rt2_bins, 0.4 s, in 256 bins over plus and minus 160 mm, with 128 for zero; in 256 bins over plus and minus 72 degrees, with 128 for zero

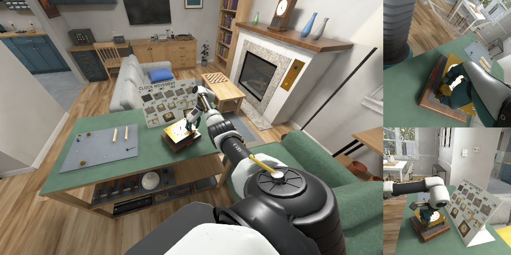R 514 -392 98, 0 0 -100, 1 100 0, 29, tips 15 25 125, 24 69 125, 7 69 125, -10 40 66, -22 39 59. Base. Head -35 46. Camera 59 -52 698, 57 -40 -72, -58 -81 0

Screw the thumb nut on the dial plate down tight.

0 128 128 128 128 128 126 207 128 133 128 128 124 128 128 124 128 128 128 128 128 128 128 128 128 128 128 128
